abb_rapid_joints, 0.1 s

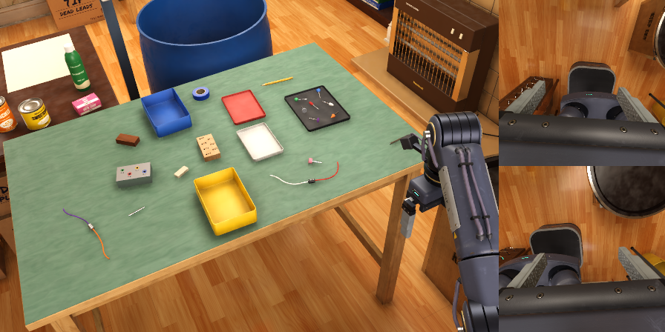R joints -3 -1 10 82 -20 103 9, 355 -268 179, 0 0 -100, 0 -100 0, 110. L joints -31 22 0 54 -19 114 25, 425 128 236, 0 0 -100, 0 -100 0, 110. Torso joints 304. Base. Camera -9 671 1017, 67 -27 -69, -44 -89 -9
T_ROB_R: MoveAbsJ [-3.1,-0.8,10.1,81.9,-19.8,102.9,9.5], vmax, fine, tool0;
T_ROB_R: g_MoveTo 110.0;
T_ROB_L: MoveAbsJ [-31.1,21.7,-0.1,53.9,-18.7,113.9,24.8], vmax, fine, tool0;
T_ROB_L: g_MoveTo 110.0;
Set_torso [304.4];
Set_base [0.0,0.0,0.0];

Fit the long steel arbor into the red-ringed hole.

T_ROB_R: MoveAbsJ [-3.1,-0.7,10.1,81.8,-19.8,102.9,9.4], vmax, fine, tool0;
T_ROB_L: MoveAbsJ [-31.1,21.7,-0.1,53.8,-18.7,113.9,24.7], vmax, fine, tool0;
Set_base [21.7,0.0,0.0];
